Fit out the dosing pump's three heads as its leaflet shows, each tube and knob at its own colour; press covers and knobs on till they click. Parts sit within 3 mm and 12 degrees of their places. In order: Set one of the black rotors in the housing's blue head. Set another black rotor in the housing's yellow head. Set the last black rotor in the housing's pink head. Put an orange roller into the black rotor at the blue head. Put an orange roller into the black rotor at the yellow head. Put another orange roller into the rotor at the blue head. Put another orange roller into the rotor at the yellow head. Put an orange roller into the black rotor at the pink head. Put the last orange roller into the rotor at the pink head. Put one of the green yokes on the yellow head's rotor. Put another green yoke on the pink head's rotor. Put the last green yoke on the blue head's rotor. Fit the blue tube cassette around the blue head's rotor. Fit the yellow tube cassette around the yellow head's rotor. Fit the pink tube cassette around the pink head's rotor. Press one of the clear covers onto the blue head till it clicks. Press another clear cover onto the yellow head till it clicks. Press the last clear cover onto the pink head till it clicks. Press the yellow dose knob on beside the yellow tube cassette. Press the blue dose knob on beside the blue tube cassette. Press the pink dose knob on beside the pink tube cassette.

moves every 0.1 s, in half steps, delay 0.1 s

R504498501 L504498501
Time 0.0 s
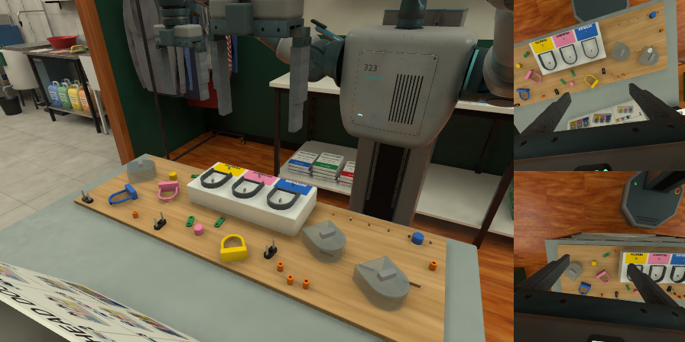C530 R450558457500600500581500441128e464493541 L499544367500600500581500441128e582491353

L503498502
L502498507500502500500
L501498513502506501500
R502498501 L501500523500512503500
L499500532502516504500
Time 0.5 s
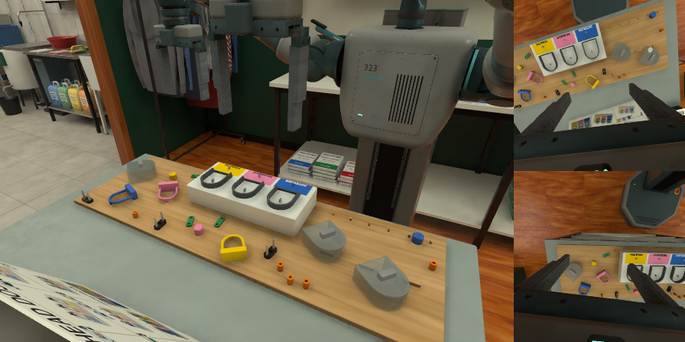C530 R450558457500600500581500441128e464493541 L499544368500600500579500439128e582491353

L499500542502522504500e492498507
L498500550504526505500e493496510
L495502554502532507500e494496508
L493502550502536511500e498498503
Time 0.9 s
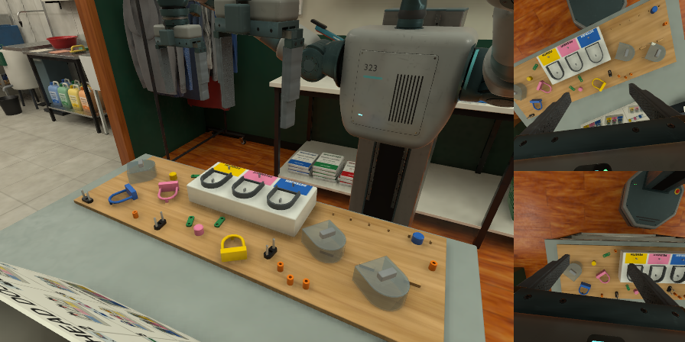C530 R450558457500600500581500441128e464493541 L498544376498600502570503429128e582490354

L490500540502538514500e504498498
L489498529501538518500e509500491
L484496518500538520500e514500488
L480494507499538524500e519500484
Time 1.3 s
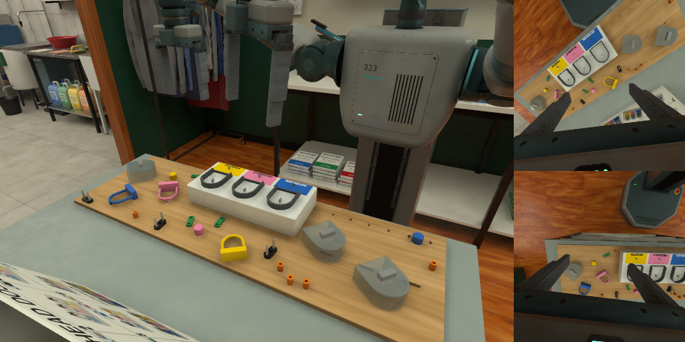C530 R450558457500600500581500441128e464493541 L495544383488599504549509413128e584489353

L477492498497538528500e524500481
L474488488495540531500e529502477
L473484480491542533500e533502475
L472480474490544535500e538502471
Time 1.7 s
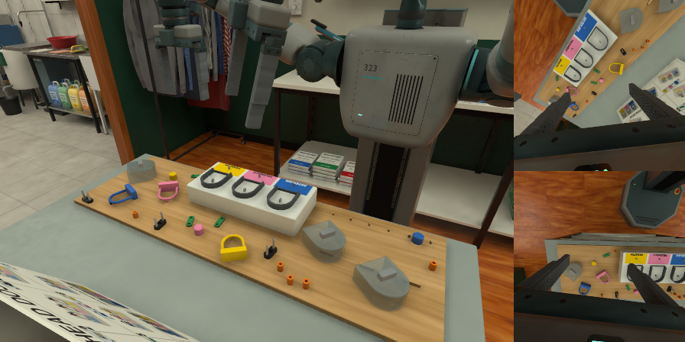C530 R450558457500600500581500441128e464494541 L491543382474596506527513405128e588489351

L473476473487544538500e542502469
L472472470483546540500e545502469
L474466468481546543500e548504468
L477460471475548544500e551504468
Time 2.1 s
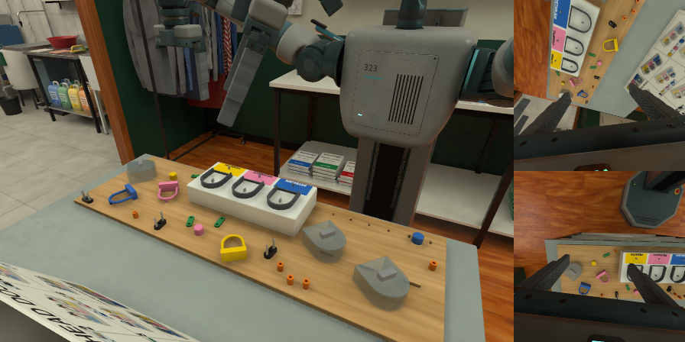C530 R450558457500600500581500441128e464494541 L485539376452588508494505400128e598489344

L478456472471550546500e554506467
L484450474467550548500e556506467
L489446475463550550500e561508468
L495440476461550550500e562510469
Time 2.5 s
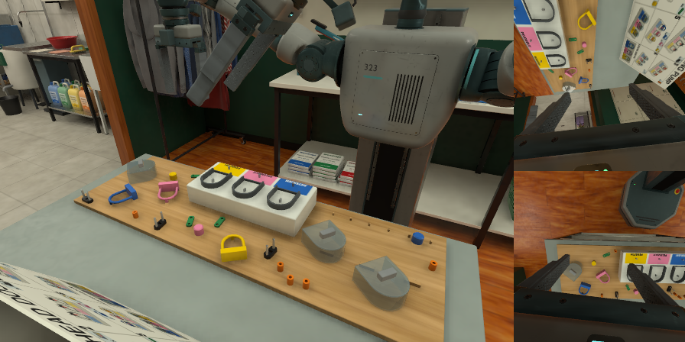C530 R450558457500600500581500441128e464494541 L481532371435575510468485406128e605489340

L500436480455550554500e564512470
L502430484449550557500e563514472
L499426487439548560500e556516474
L491422491428548564500e541520478
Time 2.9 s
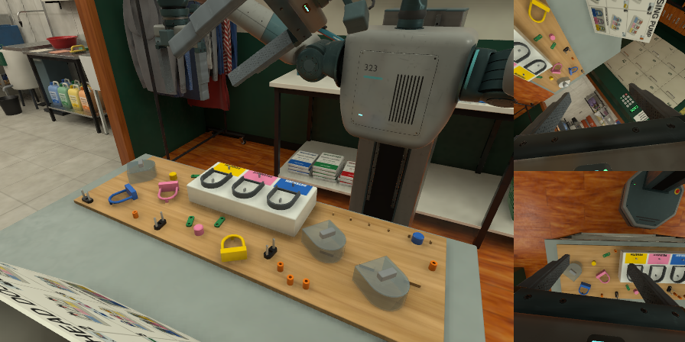C530 R450558457500600500581500441128e464494541 L480521368417554514453447429128e617490335

L480426500418544564500e519522481
L469436512416540560500e497522488
L463448523417536556500
L464458536421532551500
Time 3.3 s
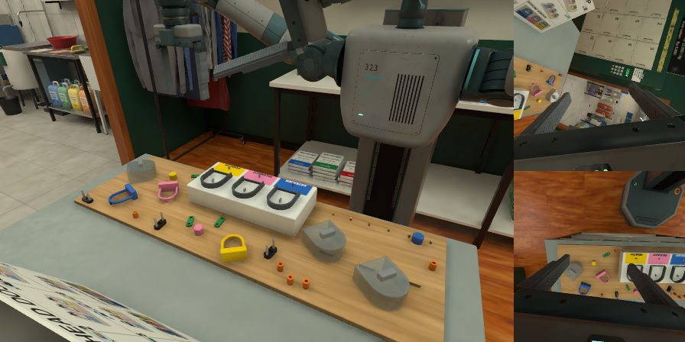C530 R450558457500600500581500441128e464494541 L475507369405526519471406484128e621494332

L470466545419532550500
L477472555420532548500
R504496501 L484478563419534547500
L490488572419534547500
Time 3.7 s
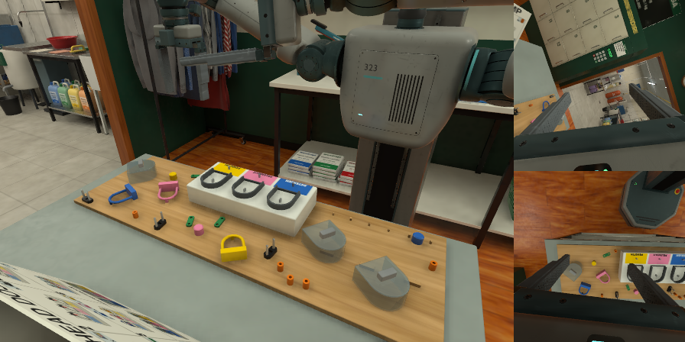C530 R450558457500600500581500441128e464494541 L470503376405511528498405530128e616497331

L497500579419536547500
L504514582420536545500
L512522585420538545500e466524502
L519532589423540545500
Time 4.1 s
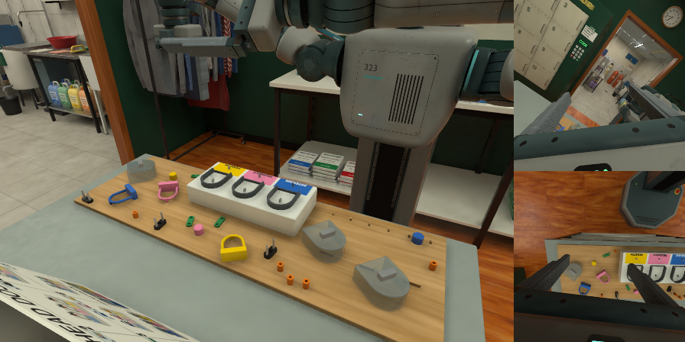C530 R450558457500600500581500441128e464494541 L469504392412503547536440572128e609500332

L528538590423544545500
L537540592428548544500
L545542590432552542500e464522506
L555544585434554539500e465526504
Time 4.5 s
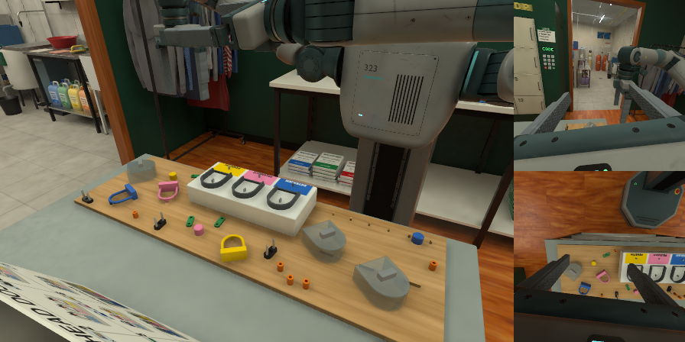C530 R450558457500600500581500441128e464494541 L473510406425507565564483575128e605503332

L563550576437556536500e464526506
L565560560439556532500e465524507
L565568543440554528500e467522508
L561578525439552522500e467524508
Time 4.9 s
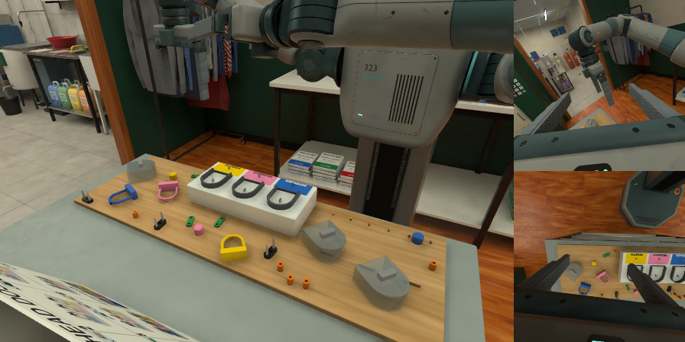C530 R450558457500600500581500441128e464494541 L484520419447521582584525548128e600507333

L555584506439548520500e467524508
L549590487438544517500e470524508
L543592472441540513500e469522509
L536588457443538510500e470522510
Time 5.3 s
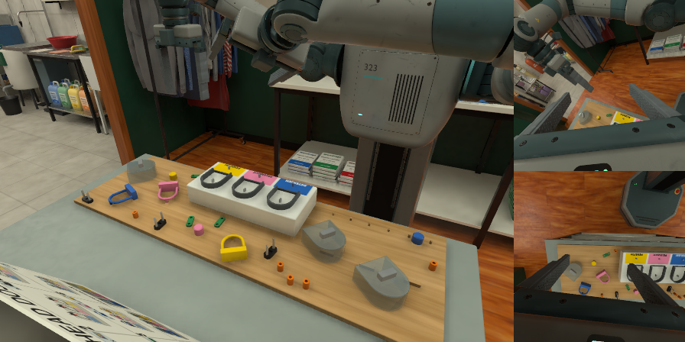C530 R450558457500600500581500441128e464493541 L494537418469551580588547504128e594512334

L529584444442534507500e473520510
L524580433445530504500e473520510
L520572425446526503500e473520510
L518564421448522499500e476518509
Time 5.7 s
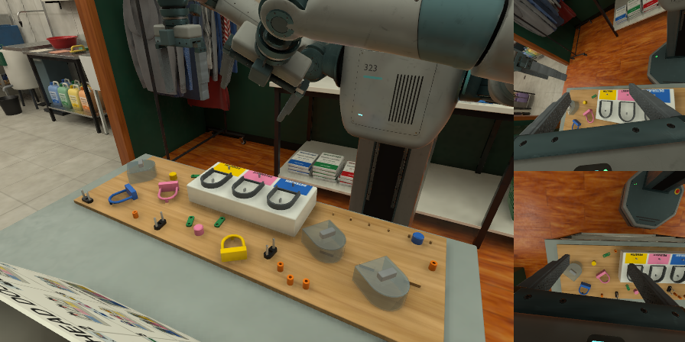C530 R450558457500600500581500441128e464493541 L498552407481574564584546471128e590516335

L515556419451520499500e475516511
L513548418452516497500e477514511
L511540417455514497500e481516509
L510532418459510495500e481516509
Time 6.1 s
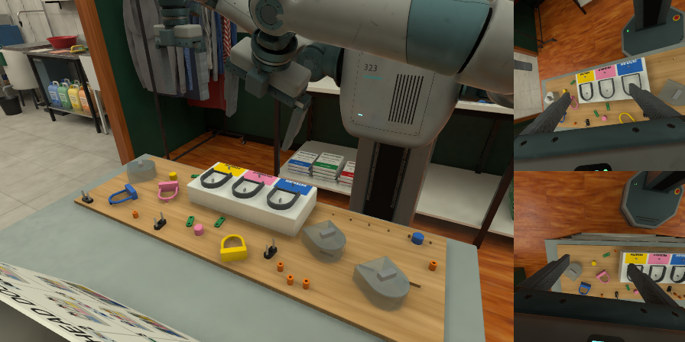C530 R450558457500600500581500441128e464494541 L500561393488590542580534450128e586519336

L511526421462508494500e481512509
L512520427465506494500e484510508
L512516432468506494500e484510508
L512510437470504493500e487510508
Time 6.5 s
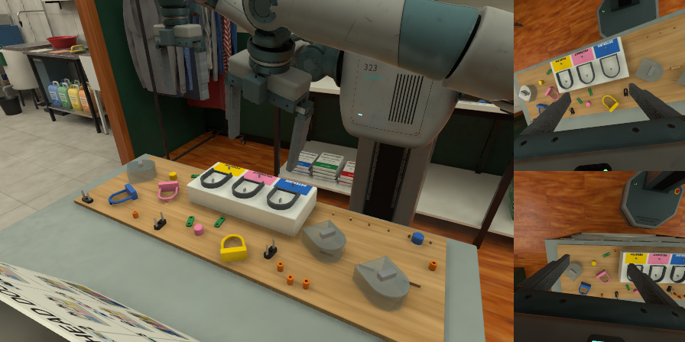C530 R450558457500600500581500441128e464493541 L501565380492597525579521442128e585521337

L510506443473502493500e483510510
L509504450478502493500e487508508
L510502455480500493500e487508508
L510500463484500495500e492510504
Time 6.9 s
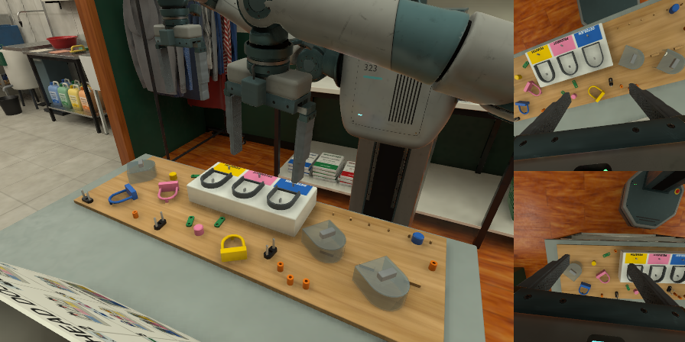C530 R450558457500600500581500441128e464493541 L502567369498600508578507438128e582522338

L508498469485500497500e491506506
L508498476490500497500e492504504
L507498483492500497500e495502504
L505498489e496506502
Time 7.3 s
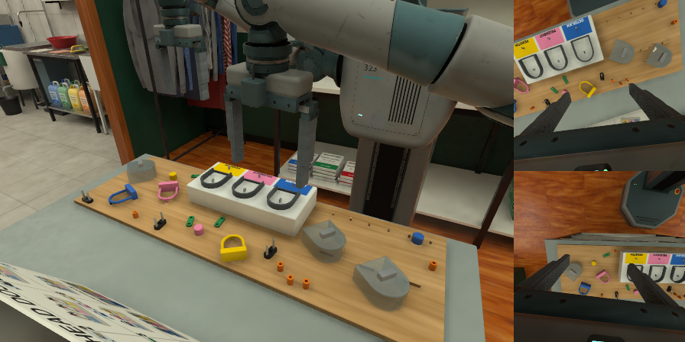C530 R450558457500600500581500441128e464493541 L503567365500600501578501438128e582523339

hold
hold
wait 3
L506498502
hold
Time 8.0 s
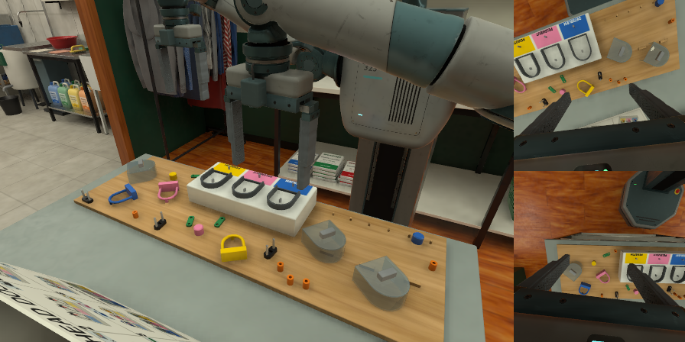C530 R450558457500600500581500441128e464493541 L503567364500600501578500438128e581524339

L506496502
hold
hold
hold
hold
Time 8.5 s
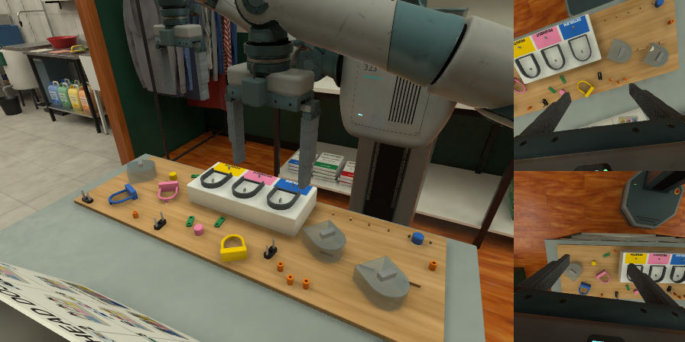C530 R450558457500600500581500441128e464493541 L504567364500600501578500438128e582523339

hold
R502498501500502500500
R498496503497504500500
R494496505496506499500
R488494506494510498500
R484494508492512497500e499516514
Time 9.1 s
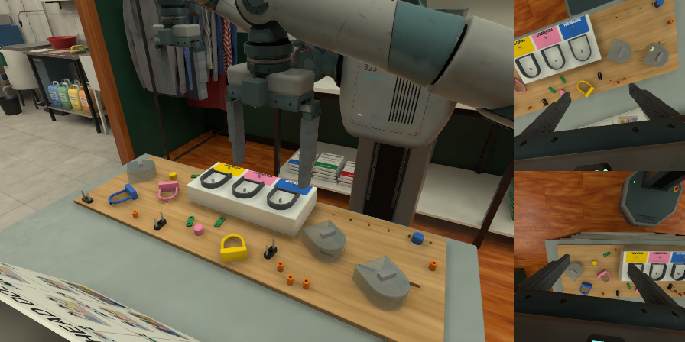C530 R449557458501600498579498439128e464495542 L504567364500600501578500438128e582523339

R480494510491516496500e500518517
R479496512489518495500e500524520
R475496514488520493500e499530522
R472498514489520492500e498534523
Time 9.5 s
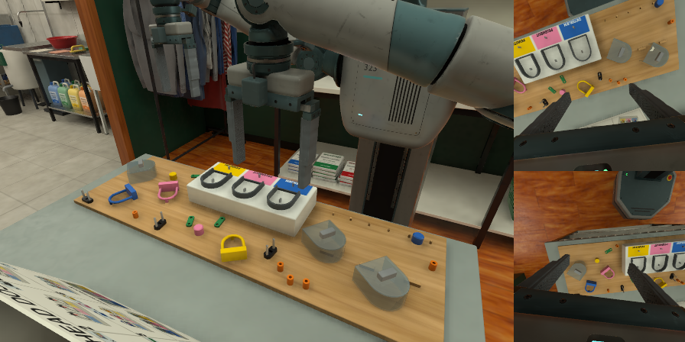C530 R445557460504600491571491431128e464500547 L504567364500600501578500438128e582524339

R467498515487522491500e495538524
R465500514485524489500e495542524
R464502516484526488500e494550525
R462506514482528487500e493556522
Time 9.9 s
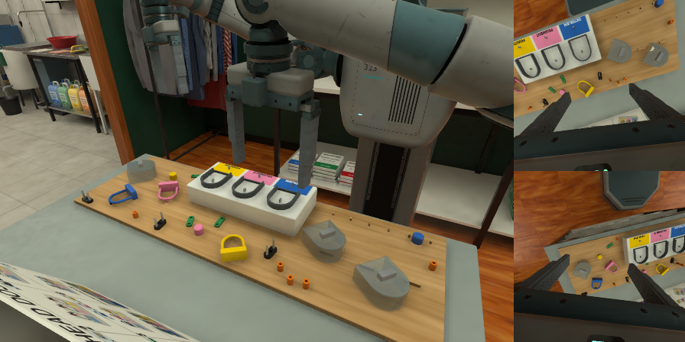C530 R439557462508598483562481423128e464506551 L504567364500600501578500438128e582523339

R462510512483528485500e491558519
R460514510482528484500e491562516
R461516506481528481500e487566511
R460520503483528480500e487570508
